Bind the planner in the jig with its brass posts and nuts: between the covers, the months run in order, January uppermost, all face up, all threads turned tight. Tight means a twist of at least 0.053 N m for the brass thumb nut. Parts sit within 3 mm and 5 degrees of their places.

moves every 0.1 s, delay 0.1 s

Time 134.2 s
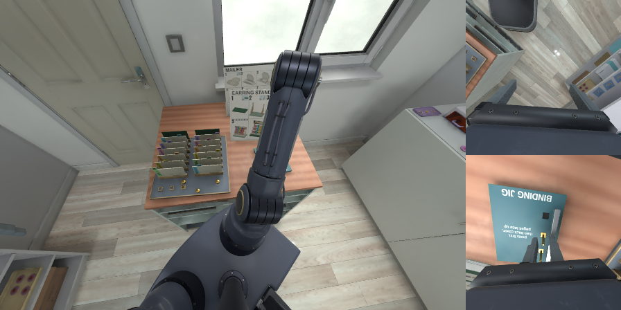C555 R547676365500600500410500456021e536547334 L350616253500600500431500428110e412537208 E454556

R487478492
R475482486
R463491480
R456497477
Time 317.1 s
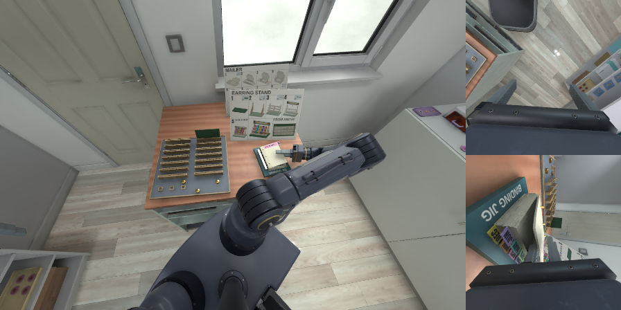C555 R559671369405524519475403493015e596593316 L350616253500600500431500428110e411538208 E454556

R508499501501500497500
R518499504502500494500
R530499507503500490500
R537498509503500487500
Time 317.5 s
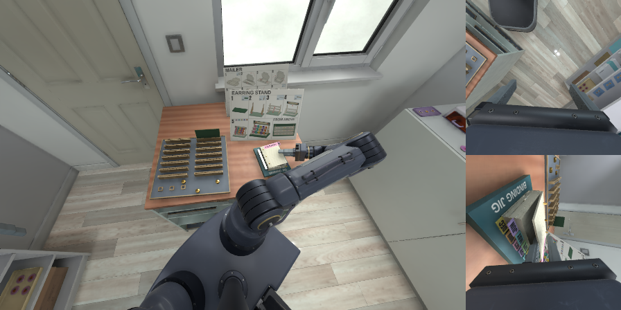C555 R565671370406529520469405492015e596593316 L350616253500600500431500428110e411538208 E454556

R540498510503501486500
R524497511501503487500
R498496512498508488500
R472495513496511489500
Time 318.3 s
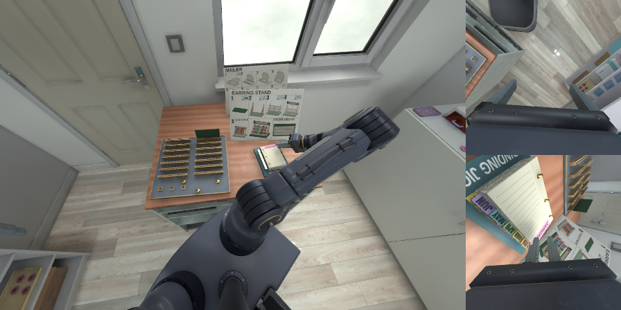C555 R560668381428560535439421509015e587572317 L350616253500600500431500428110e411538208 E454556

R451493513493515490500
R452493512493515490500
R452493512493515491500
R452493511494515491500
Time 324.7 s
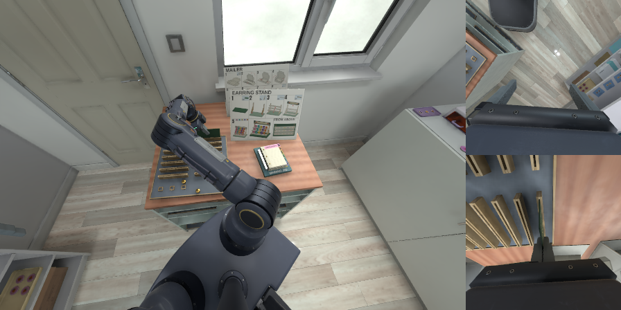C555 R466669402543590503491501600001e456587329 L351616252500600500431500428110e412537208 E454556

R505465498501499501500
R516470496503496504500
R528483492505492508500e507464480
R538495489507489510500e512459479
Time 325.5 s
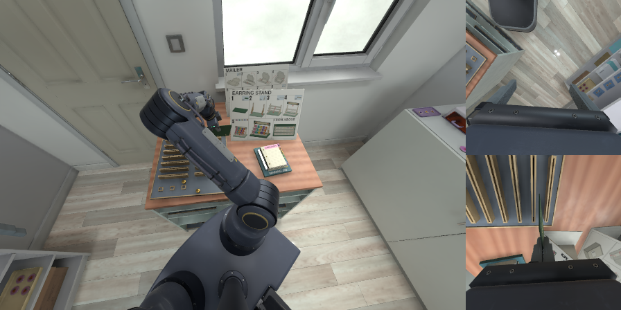C555 R483657398525595520475486596001e467559319 L351616252500600500431500428110e412537208 E454556

R544505485508487512500
R538503488507489510500
R532502490506491508500
R528502491506492507500
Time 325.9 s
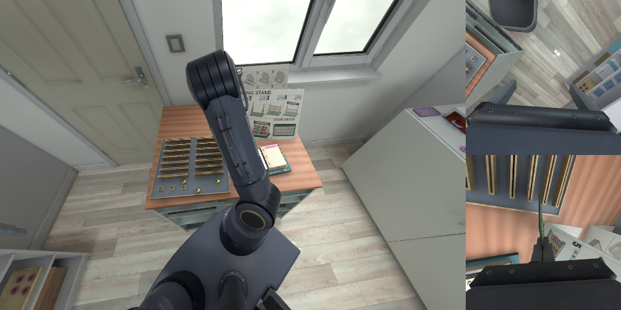C555 R502660392501594535461468586001e497542324 L350616252500600500431500428110e412537208 E454556

R522501493505494506500
R515499495503496504500e540499500
R511500495502496504500e531501499
R510501495502496503500e530502499
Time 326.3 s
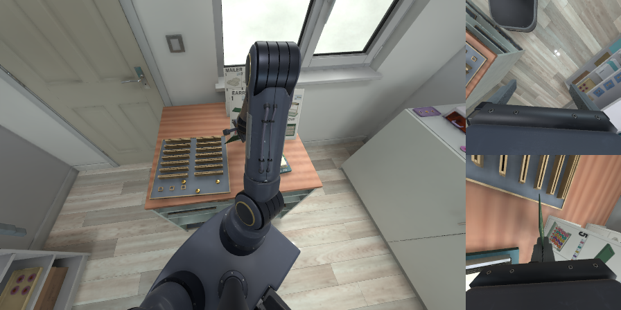C555 R511660389490590541456458580001e522539326 L350616253500600500431500428110e411537208 E454556

R512501496502497503500
R512500496502497503500
R511500495502497503500
R511500495502496503500
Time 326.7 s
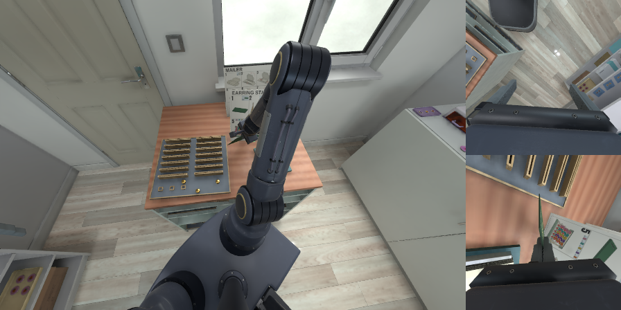C555 R516661387484589543455454576001e536540325 L350616253500600500431500428110e412537208 E454556

R511501495502496504500
R511501496502497504500
R511500496502497504500
R510500496503496504500
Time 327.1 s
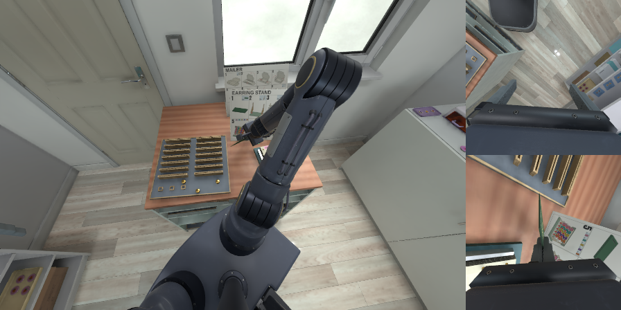C555 R520661386477586545453450573001e549543323 L350616253500600500431500428110e412537208 E454556

R511499496503496504500e527509490
R512499496503497504500e522507491
R511499496503496504500e522508490
R517501493505493506500e533514484
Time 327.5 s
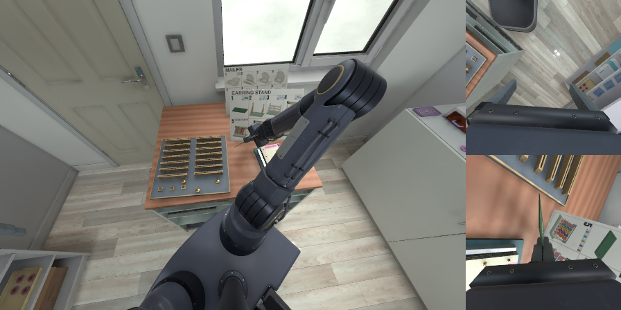C555 R524661384470583547452445568001e560546319 L350616253500600500431500428110e411538208 E454556

R525501491507490509500e540519478
R528501490509488511500e537521479
R527501489509487512500e528520486
R523501491509487513500e520517495
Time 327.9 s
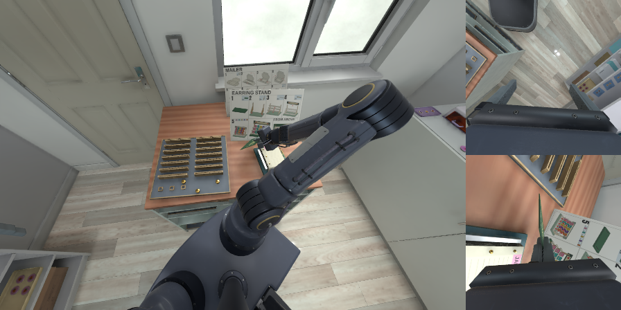C555 R533662381455575549451433556001e575553311 L350616253500600500431500428110e411538208 E454556

R520501491509487512500e515517502
R517502491509487512500e514519506
R517501491509487512500e513521509
R516500491508488512500e512522511
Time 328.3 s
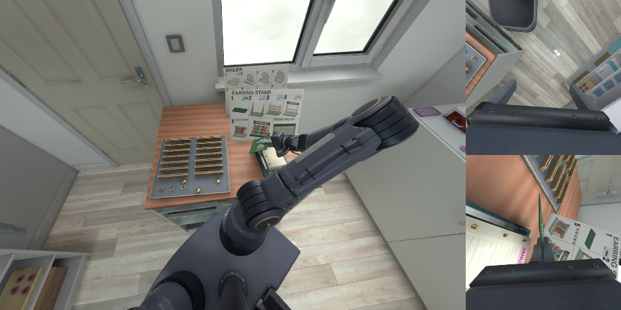C555 R542663378433558547455419537001e582561311 L350616253500600500431500428110e411538208 E454556

R517500491508487512500e511524514
R517501491509487512500e511528514
R517500491509487512500e514531509
R518500490509487512500
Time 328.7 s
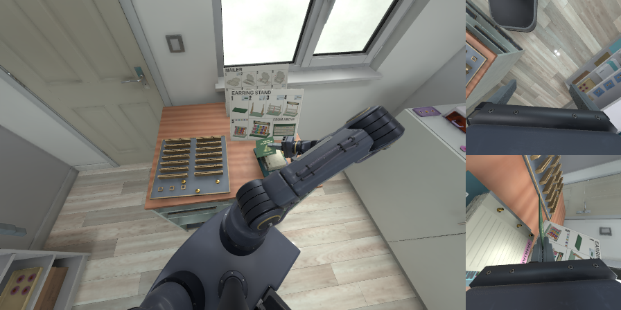C555 R549663374417540539465408519001e587571316 L350616253500600500431500428110e411538208 E454556

R518500489508488512500
R517502490508488512500
R514503492507490510500
R509507494505493507500
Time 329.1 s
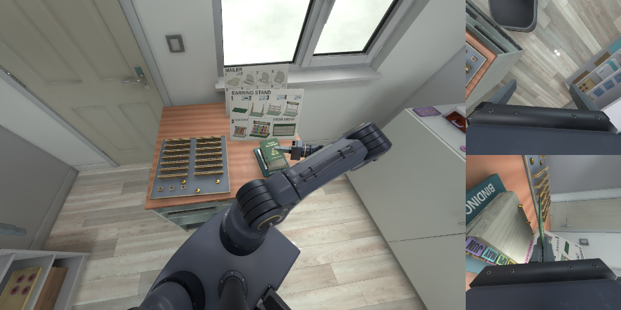C555 R556664371406522527478403505001e594586317 L350616253500600500431500428110e411538208 E454556

R505510495503496504500
R502510498
R500507499
R500503499
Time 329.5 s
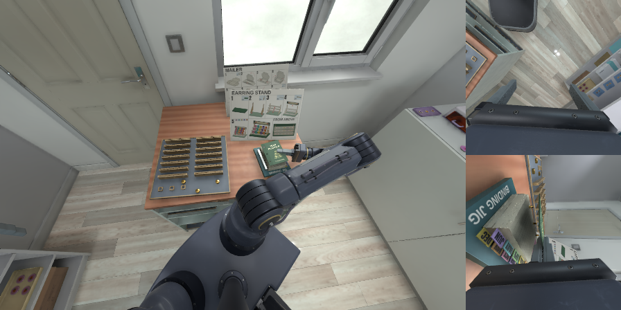C555 R560668369403512520487401496001e596596318 L350616253500600500431500428110e411538208 E454556

R500501499
hold
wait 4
R499499498
hold
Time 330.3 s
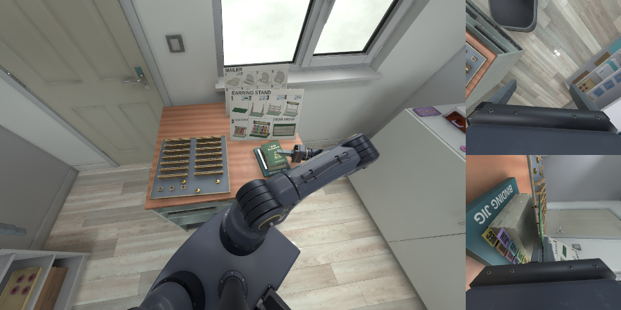C555 R560669369403512520487401497001e596597319 L350616253500600500431500428110e411538208 E454556

R499499499
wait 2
R500501499
R500502499500500499500
R500503499501500495500
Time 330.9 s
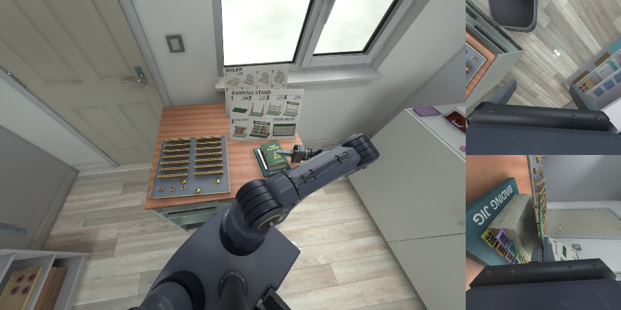C555 R559669369403512520487401497001e596597319 L350616253500600500431500428110e411538208 E454556

R499503499502500492500
R499502499502500492500
R499500498502500494500
R500498499501500496500
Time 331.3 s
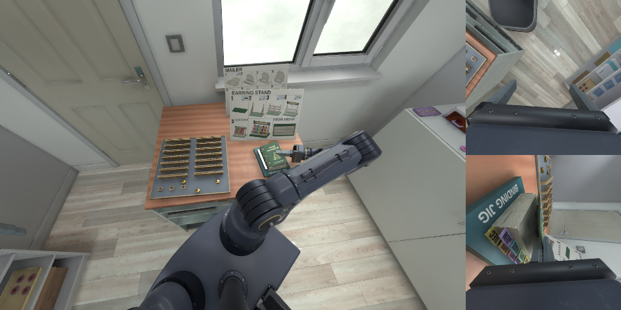C555 R559671369404520520478403495001e595594319 L350616253500600500431500428110e411538208 E454556

hold
R500499499
hold
R500499499500500500515
hold
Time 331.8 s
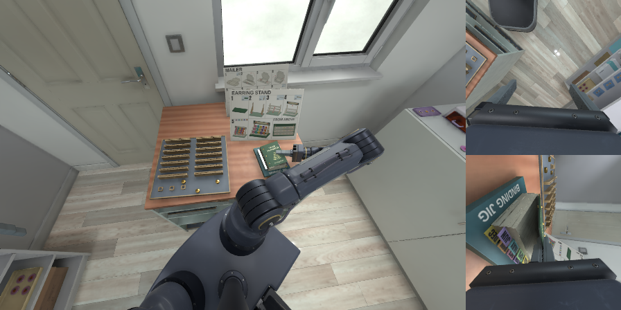C555 R559670369405523520475403494001e595592318 L350616253500600500431500428110e411538208 E454556

hold
hold
hold
hold
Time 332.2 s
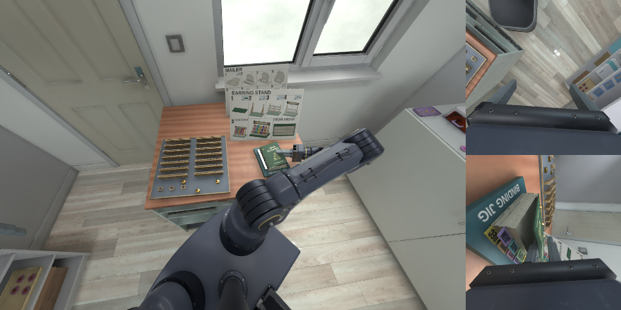C555 R559670369405523520475403494015e595591318 L350616253500600500431500428110e411538208 E454556

R501500499
R506499501501500498500
R513499502501500495500
R526499505502500491500
R536499508503500488500
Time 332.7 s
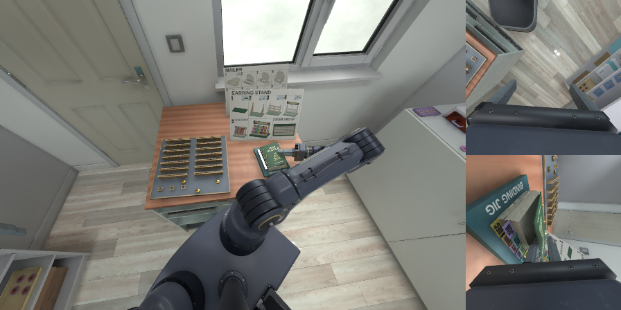C555 R563670370406528520470405493015e594591319 L350616253500600500431500428110e411538208 E454556

R539498509504499487500
R533498507503499486500
R506498500502499486500
R477498492501498487500
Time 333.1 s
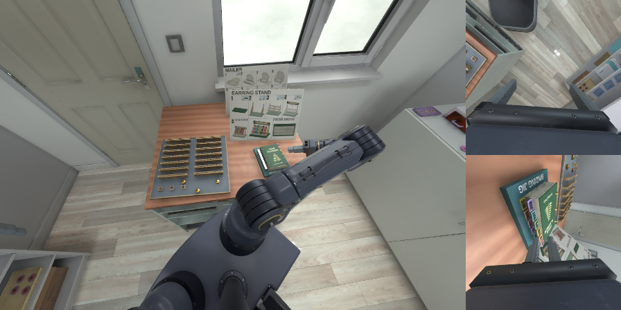C555 R577670373412542521455412489015e593589319 L350616253500600500431500428110e411538208 E454556

R458497486500496488500
R451496485500496489500
R447496484500496489500
R448496484499496489500
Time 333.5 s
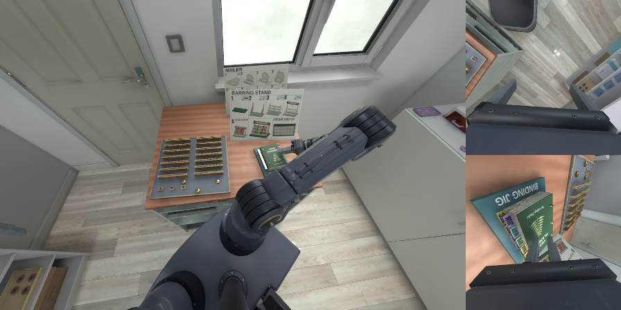C555 R562669369420557518440421485015e586572319 L350616253500600500431500428110e411538208 E454556

R447496484499496488500
R449497484499496488500
R449497483500496489500
R449496484500496489500
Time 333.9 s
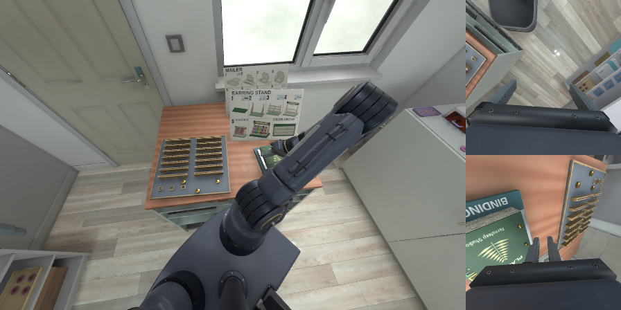C555 R538668362432572513427434482015e574557319 L350616253500600500431500428110e411538208 E454556

R449497484499495489500
R449498484499495489500
R450499484499496489500
R450500484500496489500
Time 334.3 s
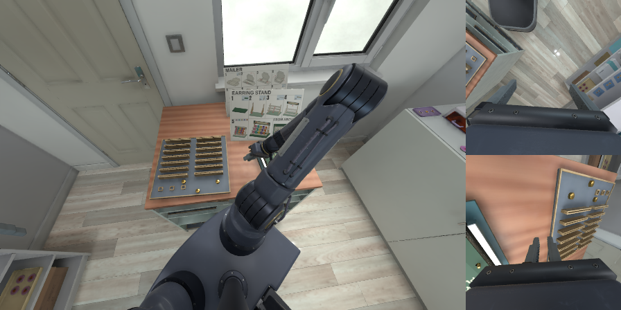C555 R516667355444582508419447477015e562549320 L350616253500600500431500428110e411538208 E454556

R456501486500497490500
R461502487500497491500e477497512
R465502489499497492500e475498514
R468502490499497493500e471498514
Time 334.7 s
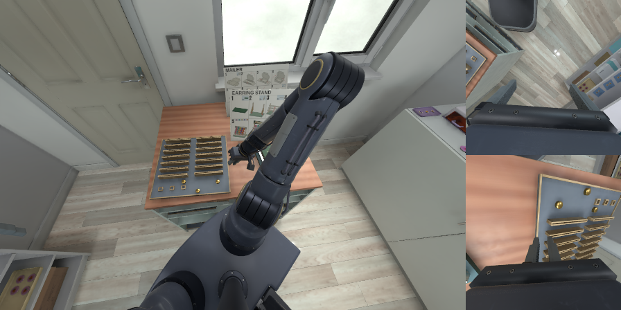C555 R498668349456590505413459473015e552545325 L350616253500600500431500428110e412537208 E454556

R470502491500498494500
R472503491500498494500
R471503490500498494500
R470503491500498494500e455496505
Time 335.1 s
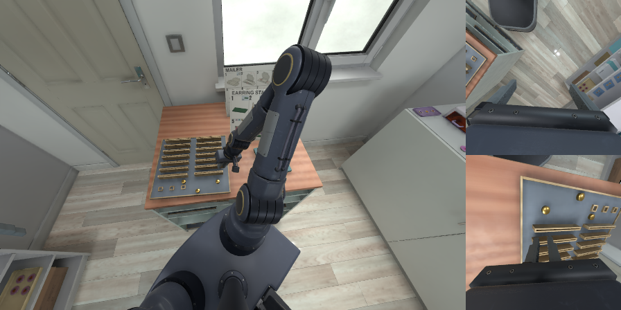C555 R487669346464593504410466471015e537544330 L350616253500600500431500428110e412537208 E454556

R469503491500498494500e453497502
R468503490500497493500e450498497
R462504487499497491500e442499492
R457504487499497490500e438502487
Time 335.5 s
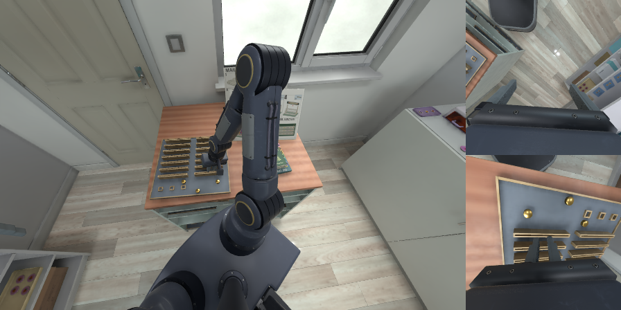C555 R472671342474597502409476467015e517542330 L350616253500600500431500428110e412537208 E454556

R452505485500496489500e436505482
R449505484500496489500e438509479
R450505484500496489500
R453506485499496490500
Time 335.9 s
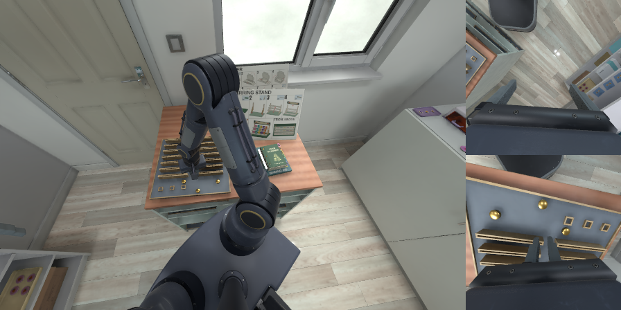C555 R452674336490600501408491463015e492544323 L350616253500600500431500428110e412537208 E454556

R465511489499497493500
R479515494500498496500
R492511497
hold
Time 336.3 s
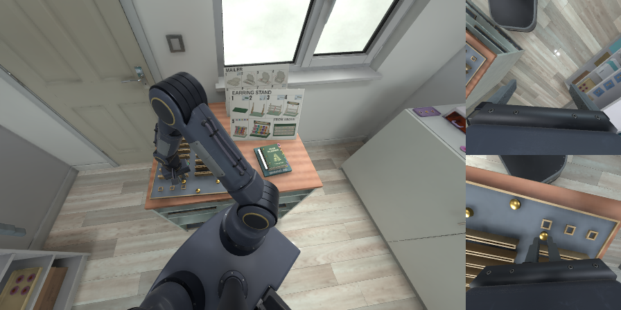C555 R439679332501600500409501459015e475551318 L351616253500600500431500428110e412537208 E454556

hold
hold
hold
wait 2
R502500501
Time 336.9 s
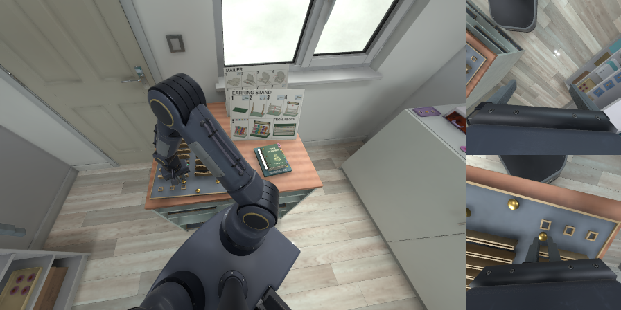C555 R438679332500600500409500459015e474552318 L350616253500600500431500428110e412537208 E454556

hold
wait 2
R501499499500500500518
hold
R501499500
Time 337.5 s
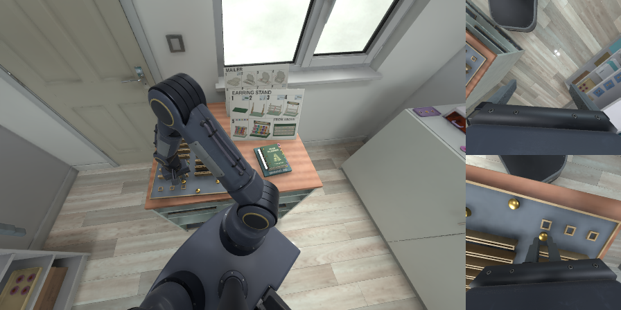C555 R439679332500600500409500459015e474552318 L350616253500600500431500428110e412537208 E454556

hold
hold
hold
R501501500
R501504500
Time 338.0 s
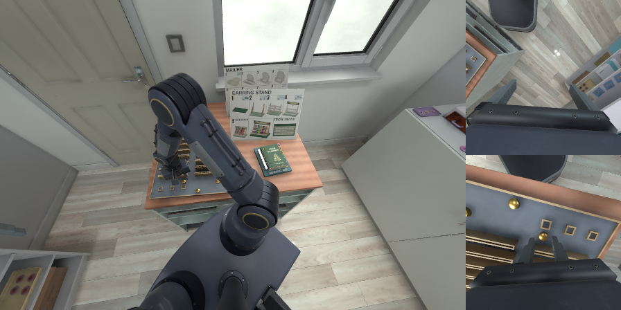C555 R439679332500600500409500459033e474552318 L350616253500600500431500428110e412537208 E454556

R501508499
R501512499
R501512499
R501510500
